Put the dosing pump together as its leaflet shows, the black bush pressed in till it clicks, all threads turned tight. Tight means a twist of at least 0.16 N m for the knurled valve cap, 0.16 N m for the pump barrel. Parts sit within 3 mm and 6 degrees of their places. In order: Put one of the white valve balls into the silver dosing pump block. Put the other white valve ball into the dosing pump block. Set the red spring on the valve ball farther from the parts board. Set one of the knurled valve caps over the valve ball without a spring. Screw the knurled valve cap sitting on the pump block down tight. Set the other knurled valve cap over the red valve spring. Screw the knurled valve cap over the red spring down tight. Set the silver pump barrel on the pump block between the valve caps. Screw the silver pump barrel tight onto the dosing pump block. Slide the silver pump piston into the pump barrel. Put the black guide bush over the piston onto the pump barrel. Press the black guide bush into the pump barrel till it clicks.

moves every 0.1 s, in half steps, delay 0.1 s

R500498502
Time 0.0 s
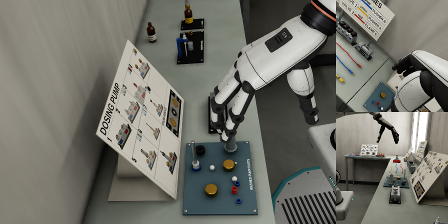C541 R529618364500600500400500490136t521485675i530648677m506649678r482650673l460647646e626591445

Ri499500500m500498500
Ri497500500m500473498r500485502l500497502
Ri494500500m501437479r501441491l502469509
Ri493500499m502424446r502417458l509424494
Rm503446440r503431425l510415454
Rm502479458r502470436l506447436
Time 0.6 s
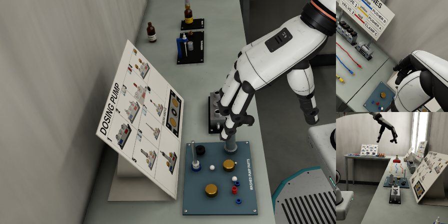C541 R529618364501600501400501491103t521484675i523645677m507572638r484572645l467586649e626591444

Rm501496484l501486452
Rm500499491r501500492l500501482
Ri500501500m500500494r501500497l501502492
R499502506t500506501i500496500
R500508508t500511501i500490500
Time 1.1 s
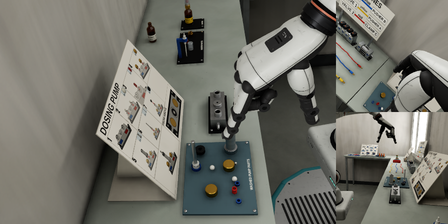C541 R529618364500600501400500490097t521485675i522643678m509562606r486557595l470555587e626591445

R499514515t500513501i500488500
R496520519t500513500i500489500
R492526524500502500500t500512500i500488500
R493532526t500512500i500488500
R493538528500502500500t500513500i500489500
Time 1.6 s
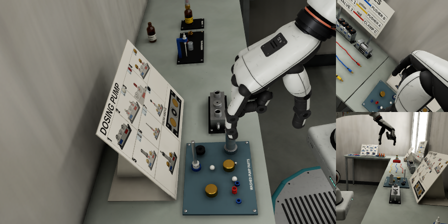C541 R528623368501600501400501491069t522503677i522626678m509562606r486557594l470555585e629591447

R492540530t499512500i499488494
R492544530500502502500t500510499i500488488
R492542532t500509493i501488480
R492544530500502500500t501510486i502490485
R491544528498504500500t500507486i501496492
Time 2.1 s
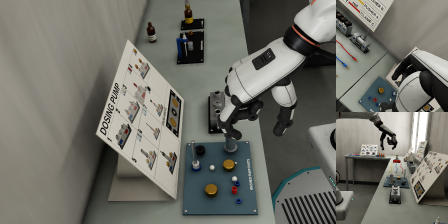C541 R526635375500600501400500492040t522522675i522604665m509562606r486557594l470555585e634592451

R493544528i501497498
R493542528500502502500t501505491i500497500
R493544528
R493546526500502500500
R493546526500502500500t501503498i500499499
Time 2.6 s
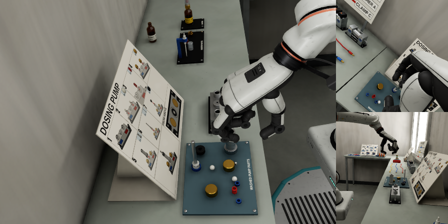C541 R524649383500600500400500494025t523533655i524597657m509562606r486557594l470555585e639593453

R493546526
R494548524500502502500
R494548524500504502500t500502500
R494546522
R494548522500502500500
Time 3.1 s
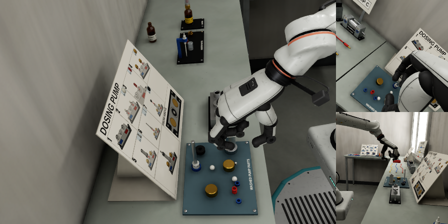C541 R522660389500600500400500496022t524535654i524596656m509562606r486557594l470555585e641594453

R494548522
R494550520500502500500
R495550517
R495550517500502502500
R497550515500504502500
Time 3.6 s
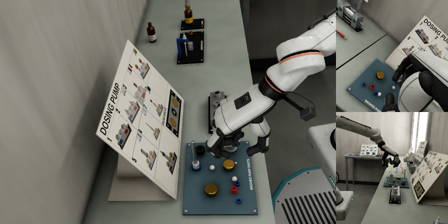C541 R520675394501600500400501498021t524536654i524596656m509562606r486557594l470555585e641593452

R496548513
R498546509
R499540506
R499532504
R499526504500502502500
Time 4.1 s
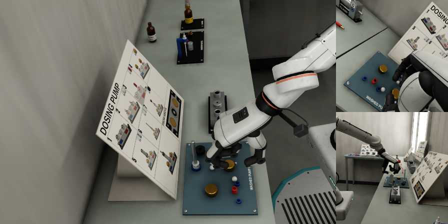C541 R520687397500600500400500499021t524537654i524596656m509562606r486557594l470555585e639593450

R500522502
R500514500
R500508502
hold
hold
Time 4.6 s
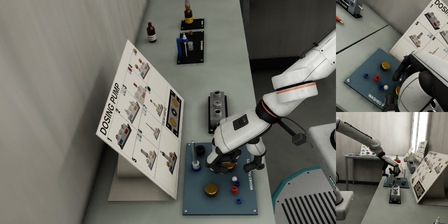C541 R519692397500600500400500500021t524537654i524596656m509562606r486557594l470555585e638593450

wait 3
R500498502
hold
hold
R500500500
R495512497t501504500i501495500
R491526494
R491534494t501504500i501495500
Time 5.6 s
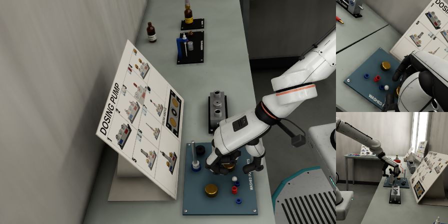C541 R519694397500600500400500500018t524538654i524594656m509562606r486557594l470555585e637592449

R493528497i500495500
R498516498500500500500t500502500i500495500
Rt500502500i500495500
Rt500503500i501495500
Rt500503500i501495500
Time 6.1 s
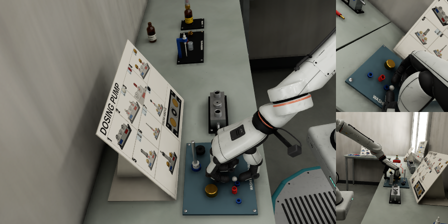C541 R517699396500600500400500500011t525543654i525587657m509562606r486557594l470555585e633592447

Rt500504500i501495500
Rt500504500i500495500
Rt500504500i500495500
Rt500504500i500495500
Rt500504500i501495500
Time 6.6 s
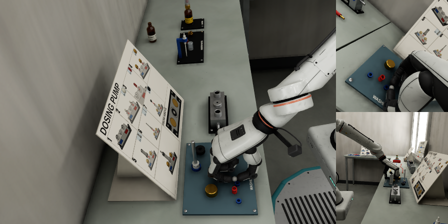C541 R517699396500600500400500500002t525548655i526580657m509562606r486557594l470555585e633592447

Rt500501499i500498498m500500499r500500499l500500499
R500500502t500503498i500497497m500500496r500501496l500500497
Ri500496497m500499495r500500496l501500496
Rt501505498i501495498m500500495r500500496l501501496
Rm500500495r500500496l501501496
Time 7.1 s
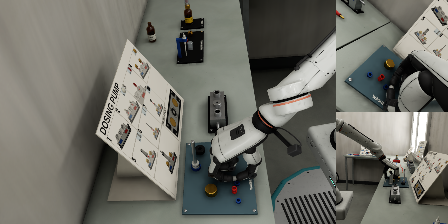C541 R517699396500600500400500500000t524549654i526578656m509562601r486557590l470555582e633592447

R500496502i501496499m500500496r499500496l501501496
R500478502m500500496r499501496l501501497
R501454506m500500496r500501496l500501497
R502428518500496500500m500500496r500501496l500501497
R501412536500494500500m500500496r500501496l500501497
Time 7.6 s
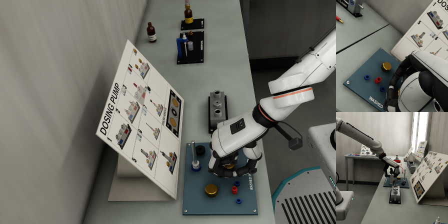C541 R517690397500600500400500499000t525549654i526578657m509562594r486558583l470558576e638592449

R499410559500494498500m500501496l500501497
R499422578500494498500r499502498l500501498
R498442594
R497456607502496500500m500501499r499502499
R497474609502494500500
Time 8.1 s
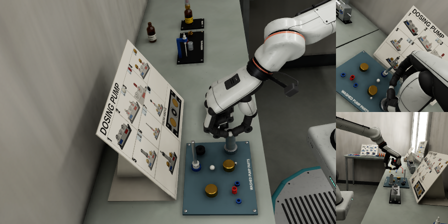C541 R517671419500600499400500494000t525549654i526578657m509563590r486560580l469559573e650595447

R495482611502494500500
R496492615502494500500
R496500615
R498510615504496499500
R498518615504494499500
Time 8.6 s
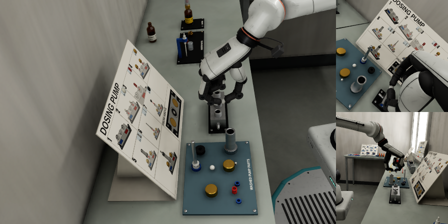C541 R516670449500600499401500489001t525549654i526578657m509564589r485560580l469559573e649595436

R497526611502494500500
R497532607502494500500
R497544598504496499500
R497550580504496499500
R499546549
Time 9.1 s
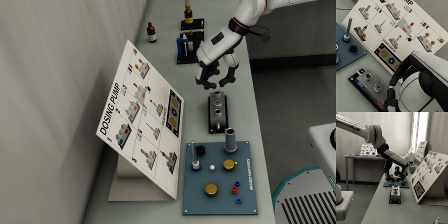C541 R515679476500600499401500484001t525549654i526578657m509564589r485560580l469559573e634592436

R501538524
R501520504
hold
hold
hold
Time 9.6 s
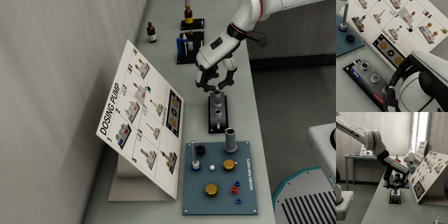C541 R515685479500600499401500483001t525549654i526578657m509564589r485560580l469559573e631592437

hold
hold
R500504500500498500500
R500508498
R500510498
R500510498
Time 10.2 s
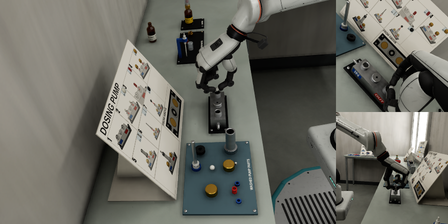C541 R515686478500600500402500483001t525549654i526578657m509564589r485560580l469559573e631592438

hold
hold
hold
Rt501504499i500497498
R500498500t500501500i500499500
Rt500499500i500501500
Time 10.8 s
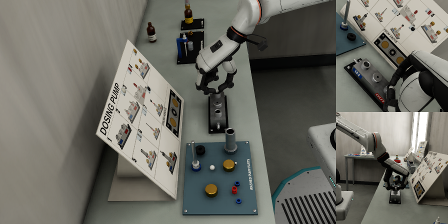C541 R515687478500600500402500483001t525549654i526578657m509564589r485560580l469559573e631591438

Rt500499500i500501500
Rt500498500i500502500
R500496500t500497500i500502500
R500482500500504500500t500494500i499507500m500499502r500499502l500499502
R502468498500510500500t499490500i498513499m500499508r500498506l500500504
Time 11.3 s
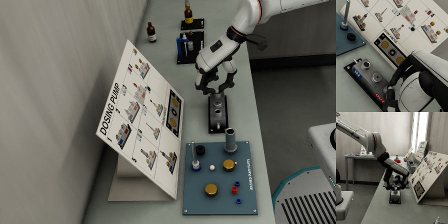C541 R515687478500600500402500483004t525546655i526581657m509564589r485560580l469559573e631591438

R499462486500522500500t499489501i498514499m500497510r500499505l500499505
R497466472500532500500t500494500m500498510r500498509l502496505
R497472462502536500500t500499500m500500508l502497505
R496478458502534500500r500499507l501499505
R493482456500536500500m500501503r500500503l500501504
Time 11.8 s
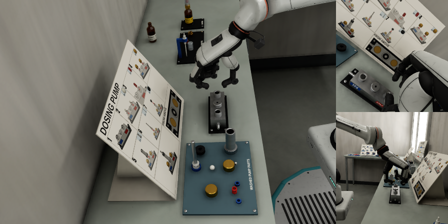C541 R514678472501600500400501508022t524536655i524596656m509561603r486557591l470555581e641593435

R493488456500536500500t500501500r500500502l500500503
R493490454500536498500
R491492455500536498500
R491494455500536500500
R493496454500536500500
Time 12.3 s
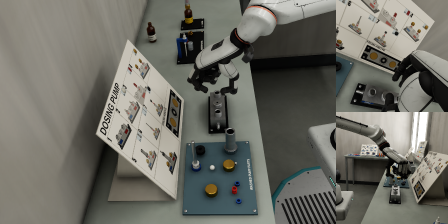C541 R512675461502600500407501538021t524537655i524597656m509562605r486557594l469555584e645594439

R493496454500536500500
R491498455500536498500
R491500455500536498500
R493502454500536498500
R493502454500536498500
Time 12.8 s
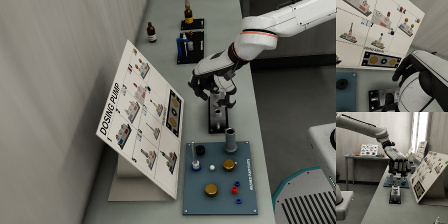C541 R510674449501600501425500567021t524537655i524597656m509562605r486557594l469555584e639592444

R491502455498536498500
R493504454498536498500
R493504454499534496500
R493506454499534496500
R493508453497536496500
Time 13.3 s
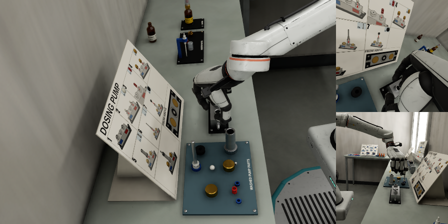C541 R508675435501600501455500589021t524537655i524597656m509562605r486557594l469555584e621591441

R493508454497536496500
R493508456500536498500
R493510456500536498500
R493510456497534496500
R493512456497536496500
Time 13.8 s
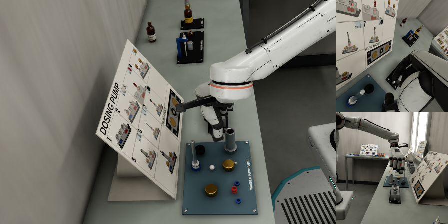C541 R506676424501600501485499599021t524537655i524597656m509562605r486557594l469555584e608593434

R493512456498536498500
R494516458498536498500
R494518460497536496500
R495522462499534496500
R493526467500534498500
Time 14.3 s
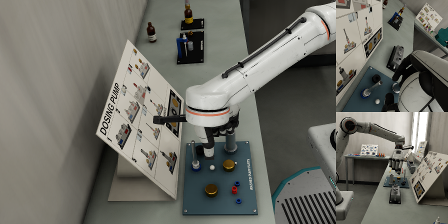C541 R504681410503600500523500597021t524537655i524597656m509562605r486557594l469555584e589600424

R495536476498528498500
R500544488498520498500
R502544498498512500500
R500536502
R501520504
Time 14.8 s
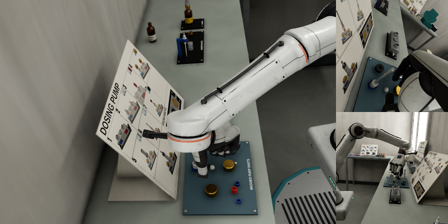C541 R503691405503600500542499591021t524537655i524597656m509562605r486557594l469555584e582605420

hold
hold
hold
hold
R504498501
hold
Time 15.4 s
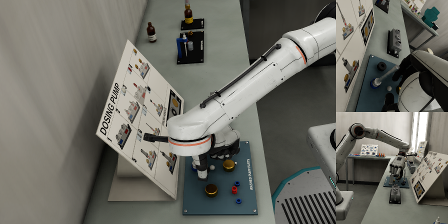C541 R503693406503600499542500591021t524537655i524597656m509562605r486557594l469555584e582605420

hold
hold
R507510507t500505500i500495500
R512522510
R510526510i500495500
